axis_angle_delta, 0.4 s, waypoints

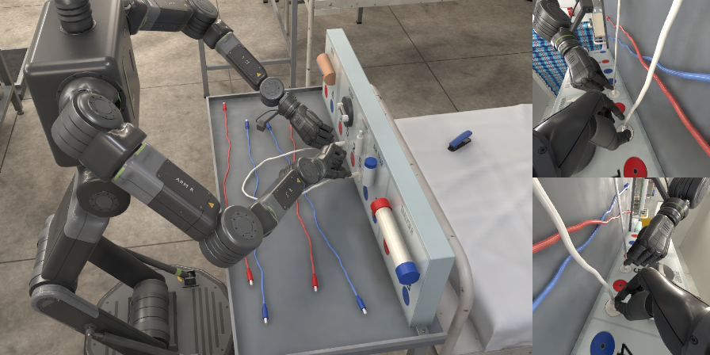R 571 -3 63, 83 4 -56, 0 100 6, 0, tips 14 42 124, 19 50 125, 6 45 63, -10 43 56, -22 41 51. L 561 127 54, 83 -3 -56, 1 100 -5, 11, tips 15 -29 124, 15 -65 126, 6 -44 74, -10 -41 66, -21 -39 59. Base. Camera 221 -1033 1064, 9 72 -69, 99 -14 -1

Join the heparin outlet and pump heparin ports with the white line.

right position: 0.1 -0.2 -0.4; rotation: -0.51 0.63 -0.59 0.5; thumb: 0.3 1.2 -0.5; index: 0.0 -1.6 -0.7; middle: 0.0 0.0 0.0; ring: 0.0 0.0 0.1; little: 0.1 0.0 0.1
left position: 0.1 0.0 -0.1; rotation: 0.44 0.89 0.10 0.1; gripper: 0.4; thumb: 0.0 -0.5 0.0; index: 0.1 0.6 0.0; middle: 0.0 0.0 -0.1; ring: 0.0 0.0 0.0; little: 0.0 0.0 0.0
base: 0.0 0.0 0.0
